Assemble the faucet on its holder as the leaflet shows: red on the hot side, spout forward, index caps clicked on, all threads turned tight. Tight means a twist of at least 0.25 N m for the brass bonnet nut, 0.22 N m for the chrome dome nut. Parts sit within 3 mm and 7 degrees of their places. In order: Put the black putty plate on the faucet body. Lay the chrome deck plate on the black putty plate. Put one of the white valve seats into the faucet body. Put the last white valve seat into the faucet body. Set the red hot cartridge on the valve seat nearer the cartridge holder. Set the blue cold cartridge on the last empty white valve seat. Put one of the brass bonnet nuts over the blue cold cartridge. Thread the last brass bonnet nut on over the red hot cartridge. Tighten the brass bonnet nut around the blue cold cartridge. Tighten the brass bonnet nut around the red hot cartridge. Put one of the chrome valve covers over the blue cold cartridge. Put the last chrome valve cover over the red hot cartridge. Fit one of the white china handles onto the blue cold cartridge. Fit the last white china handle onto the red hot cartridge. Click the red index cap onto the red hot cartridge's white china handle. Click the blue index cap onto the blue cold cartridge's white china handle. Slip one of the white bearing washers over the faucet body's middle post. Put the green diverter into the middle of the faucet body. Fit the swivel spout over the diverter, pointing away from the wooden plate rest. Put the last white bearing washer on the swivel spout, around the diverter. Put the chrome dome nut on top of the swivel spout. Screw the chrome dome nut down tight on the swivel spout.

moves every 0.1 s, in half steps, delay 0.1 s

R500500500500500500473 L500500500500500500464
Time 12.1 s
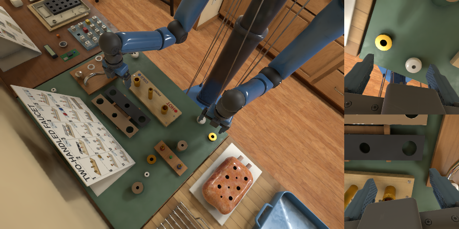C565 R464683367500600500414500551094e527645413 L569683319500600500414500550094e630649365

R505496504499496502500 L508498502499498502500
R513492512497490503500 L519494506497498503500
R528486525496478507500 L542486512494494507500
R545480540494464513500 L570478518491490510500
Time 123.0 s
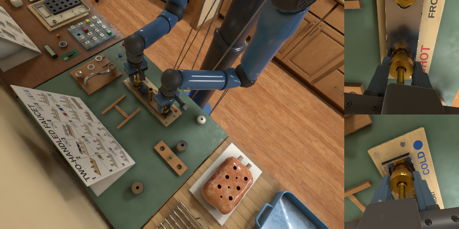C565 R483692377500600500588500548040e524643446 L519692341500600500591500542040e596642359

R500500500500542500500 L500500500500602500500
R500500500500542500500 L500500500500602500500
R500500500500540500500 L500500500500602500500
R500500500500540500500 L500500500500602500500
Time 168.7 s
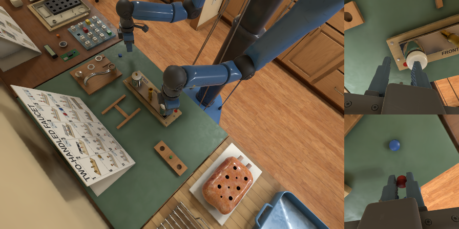C565 R473693423500600501475499597018e546643453 L520675327501600503475498597034e590633360

R561470395498498499500 L518528387
R563470395 L517534388498500501500
R563468395 L519532389496500501500
R561468395 L519530391
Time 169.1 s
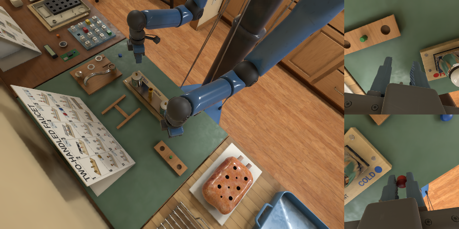C565 R486687400499600500474499597018e546643451 L524682302500600502475498597034e588629349

R560468392 L514530406496502501500
R560470392 L510530428
R560472392501500498500 L506528458
R558470392 L503524482
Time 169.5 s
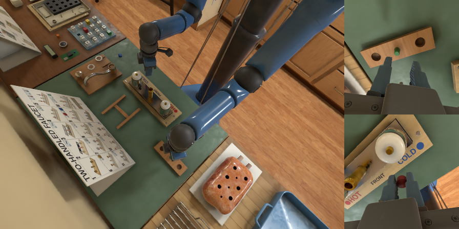C565 R500680377500600501474499597018e543642441 L527688286500600501476499597034e585623340

R556468391 L501514496
R556470391498502499500
R555472395
R548476404
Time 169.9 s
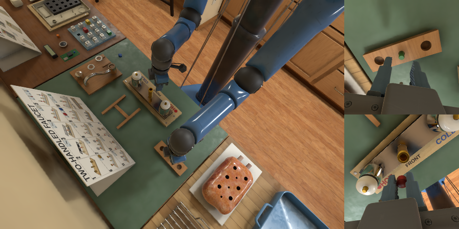C565 R512674353500600501475499597018e540637425 L527690285500600500476500597034e585623339

R536484427
R525494451498502499500 L500500500
R512500472
R506502487
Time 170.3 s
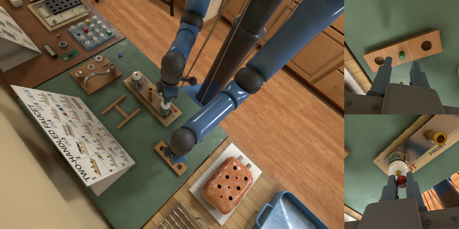C565 R518672341500600500476499597018e541633415 L527690285500600500476500597034e585623339

R501504496
hold
R500502500
hold
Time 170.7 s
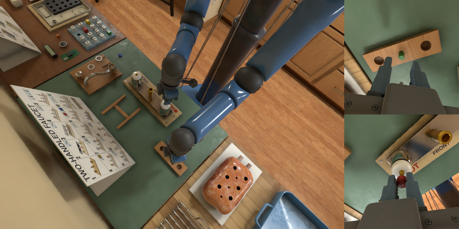C565 R518673341500600500476500597018e541633415 L527690285500600500476500597034e585623339

hold
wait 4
R499498502
hold
hold
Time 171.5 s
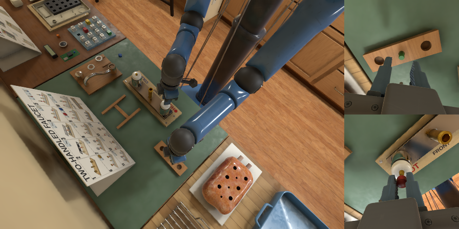C565 R518673341500600500476500597018e541633415 L527690285500600500476500597034e585623339

R502500501
hold
R500506500
R500516500
R499522502
R499520502
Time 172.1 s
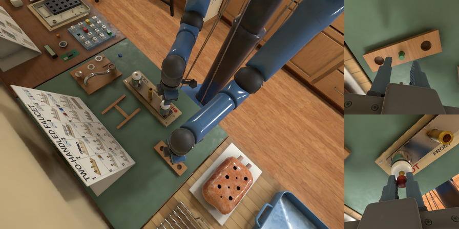C565 R518675341500600500476500597018e541633416 L527690285500600500476500597034e585623339

R500514500
hold
hold
hold
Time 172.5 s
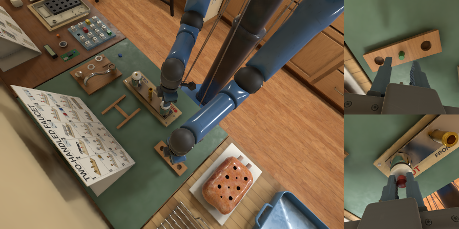C565 R518678341500600500476500597018e541633416 L527690285500600500476500597034e585623339

R502504501
R502510501
R499512502
R499512502
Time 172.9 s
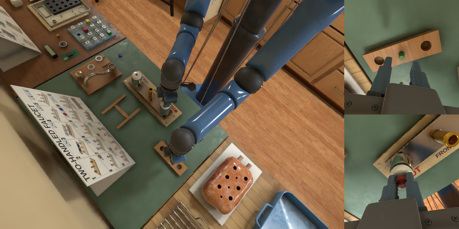C565 R518679341500600500476500597018e541633416 L527690285500600500476500597034e585623339

R501512502501500498500
R501510502501500498500
hold
hold
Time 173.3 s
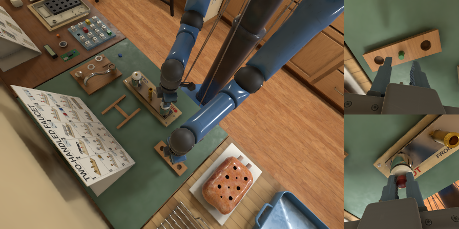C565 R518679341500600499476501597018e541633417 L527690286500600500476500597034e585623339

R501502502
R501496502
R501494502
hold
hold
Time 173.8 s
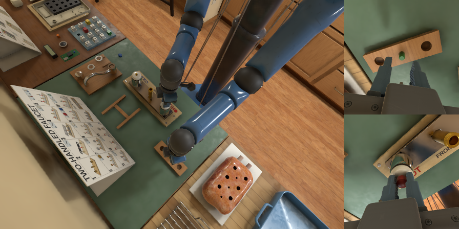C565 R518679341501600500476500597018e541634417 L527690285500600500476500597034e585623339

R501494502500500500518
hold
hold
hold
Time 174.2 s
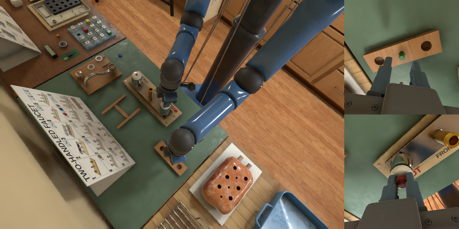C565 R518679341500600500476500597018e541634417 L527690285500600500476500597034e585623339

hold
hold
hold
hold
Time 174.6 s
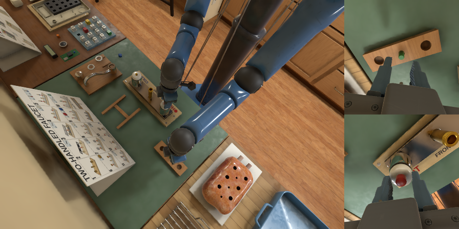C565 R518679341501600500476500597036e541633417 L527690286500600500476500597034e585623339

hold
hold
R500500500
R501500498
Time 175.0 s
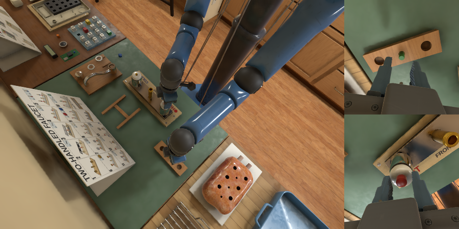C565 R518679341501600500476500597036e541633417 L527690285500600500476500597034e585623339

hold
hold
hold
R501486502
R499472504
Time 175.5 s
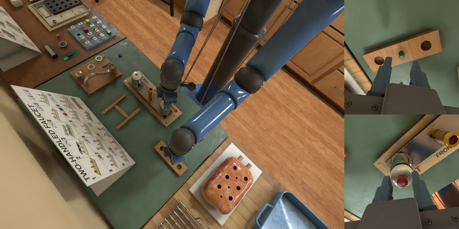C565 R518678341501600500476500597036e541633416 L527690285500600500476500597034e585623339

R492470514
R483474530498498501500
R469486558496498501500
R454496580496496501500
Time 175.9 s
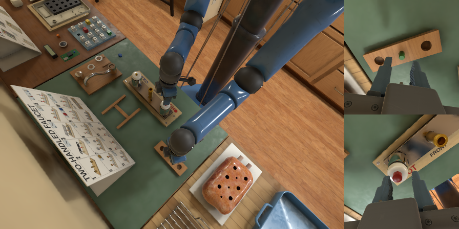C565 R516672345500600498475502597036e540636421 L527690285500600500476500597034e585623339

R443504596496496501500
R442508602496496501500
R441510606498494501500
R441512606
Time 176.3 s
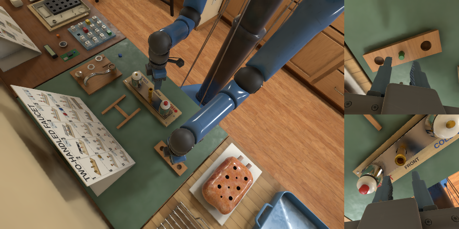C565 R503673367500600494472505596036e541641437 L527690285500600500476500597034e585623339

R439516603502496501500
R437520603
R432524599504500501500
R427528594
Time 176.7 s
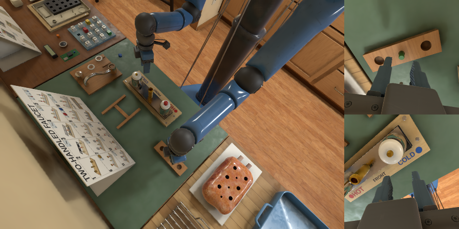C565 R490677389500600495470505595036e543643447 L527690285500600500476500597034e585623339

R422532590504502499500
R418536589506504500500
R417536585506506502500
R419536581504506501500
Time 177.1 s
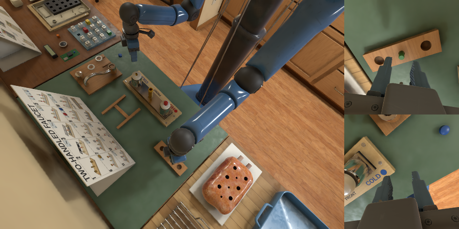C565 R473684409501600497472503596036e540642449 L527690285500600500476500597034e585623339

R425538572504506501500
R437540561504504501500
R459538540504502501500
R478530519
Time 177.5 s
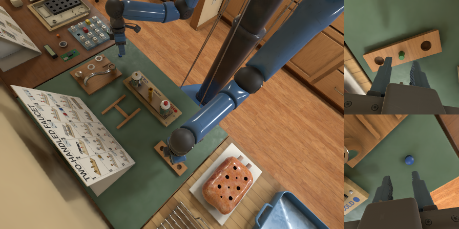C565 R458693424501600499475501597036e533641450 L527690285500600500476500597034e585623339

R493516504
hold
hold
hold
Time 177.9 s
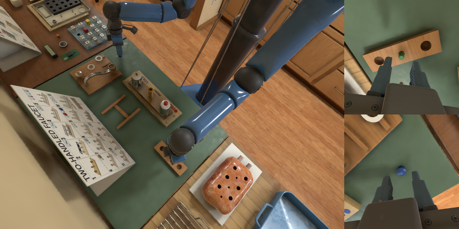C565 R456696425500600500475500597036e532641450 L527690285500600500476500597034e585623339

R498520499
R496538499
R498540499
R498534499
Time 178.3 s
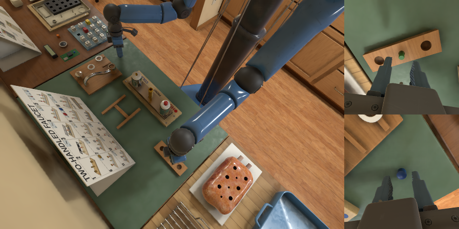C565 R456701425500600500475500597036e532641449 L527690285500600500476500597034e585623339

R500520500
hold
hold
R502498501500502500473
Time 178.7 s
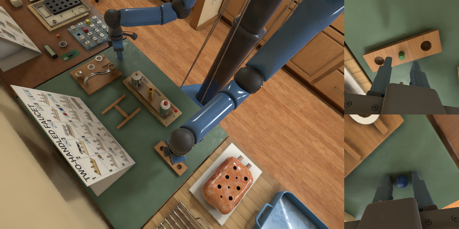C565 R456705425500600500475500597036e532641449 L527690285500600500476500597034e585623339

hold
R500500500
hold
hold
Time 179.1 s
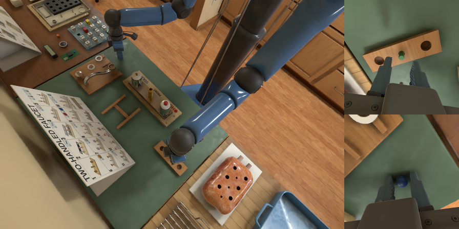C565 R456705425500600500476500597018e532641449 L527690285500600500476500597034e585623339

hold
hold
hold
R501486498
R504472495
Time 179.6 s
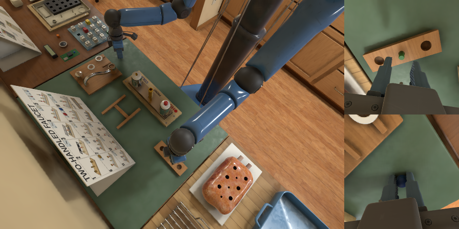C565 R456704424500600500476500597018e532641449 L527690285500600500476500597034e585623339

R512462479499500502500
R525456457
R537448436498498501500
R548446418
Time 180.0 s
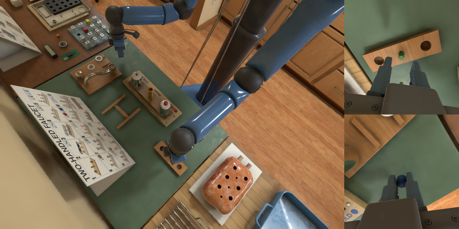C565 R461694416499600499476500597018e535641448 L527690285500600500476500597034e585623339

R553444411496500501500
R551442411
R551442411496500501500
R551444411
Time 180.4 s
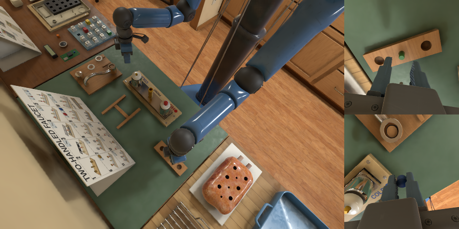C565 R472682396497600497476502597018e536641444 L527690285500600500476500597034e585623339

R549450416
R542458427
R532472445501500498500
R521486464
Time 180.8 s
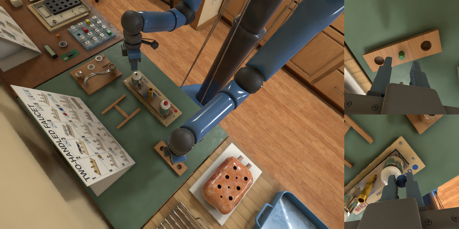C565 R482673380497600497476502597018e535640437 L527690285500600500476500597034e585623339

R512498481501502498500
R505502491501502498500
R501504496
hold
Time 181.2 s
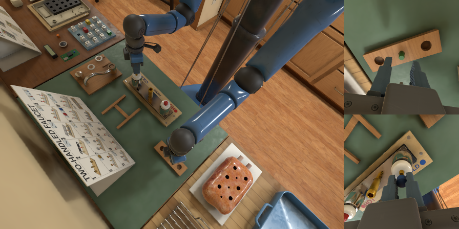C565 R483673377498600498476502597018e534639436 L527690285500600500476500597034e585623339

hold
hold
R501510502502500499500
R501520502505500497500
R500522500
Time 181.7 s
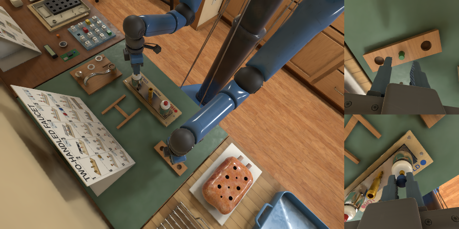C565 R483675377499600499476501597018e534639435 L527690285500600500476500597034e585623339

R500518500501500498500
R500512500
hold
hold
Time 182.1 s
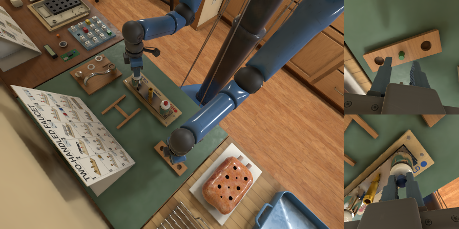C565 R483678377500600500476500597018e534639435 L527690285500600500476500597034e585623339

hold
R502504501
R500510500
R499512502
R499512502
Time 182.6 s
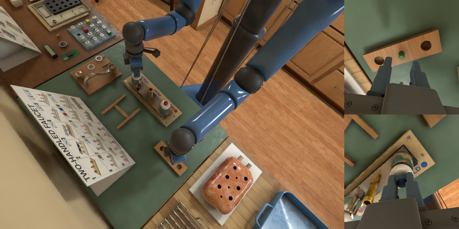C565 R483679377500600500476500597018e535639436 L527690285500600500476500597034e585623339

hold
hold
hold
R502502501
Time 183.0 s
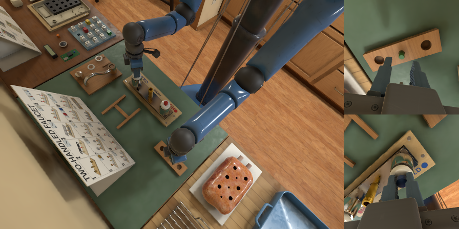C565 R483679377500600500476500597018e535639436 L527690285500600500476500597034e585623339

R502496501
R502494501
hold
hold
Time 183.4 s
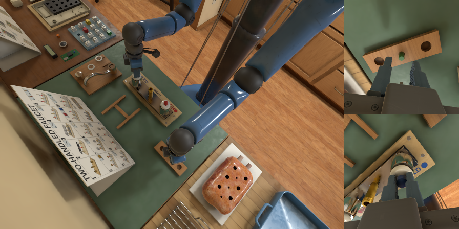C565 R483679377500600500476500597018e535639436 L527690285500600500476500597034e585623339

R502494501500500500518
hold
hold
hold
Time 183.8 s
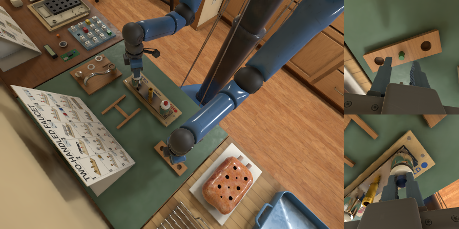C565 R483679377500600500476500597027e535639436 L527690285500600500476500597034e585623339

R501498502
hold
hold
hold
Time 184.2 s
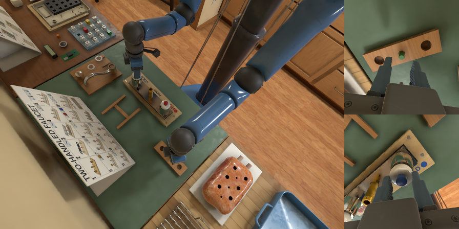C565 R483679377500600500476500597036e535639436 L527690285500600500476500597034e585623339

R500486500
R498474501499500502518
R486472504497502503500
R469482512494504505500
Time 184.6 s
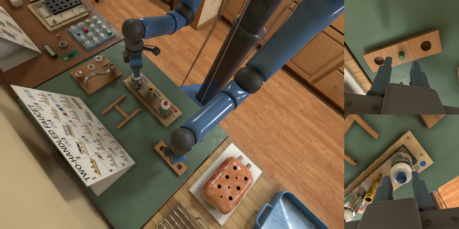C565 R482675378499600499477501597036e534639435 L527690285500600500476500597034e585623339

R442496527493506504500
R419512541493506502500
R409522555498502501500
R406526567502498501500
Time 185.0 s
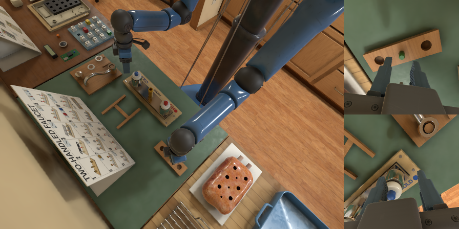C565 R466676386497600495480505598054e528638437 L527690285500600500476500597034e585623339

R404528572504498499500
R406530573505496497500
R407532571504496499500
R407530569504498499500
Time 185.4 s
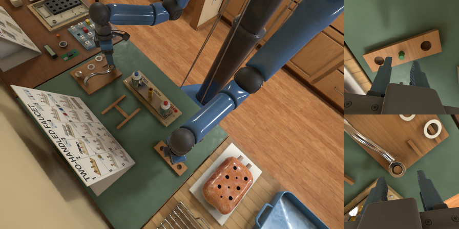C565 R445683402499600497478502597054e517634439 L527690285500600500476500597034e585623339

R420528560504498499500
R436528548
R462528531502498501500
R483526514
